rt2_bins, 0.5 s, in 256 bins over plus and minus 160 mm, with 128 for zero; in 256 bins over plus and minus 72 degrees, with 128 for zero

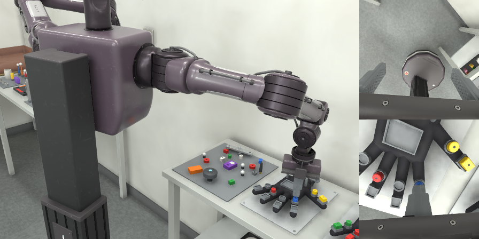R 303 -560 86, 0 0 -100, 18 -98 0, 0. L 424 285 315, 0 0 -100, 39 -92 0, 110. Base. Camera -679 -684 747, 79 45 -41, 50 -87 1

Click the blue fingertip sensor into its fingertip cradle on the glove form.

0 176 164 149 128 128 127 197 128 128 128 128 128 128 0 128 128 128
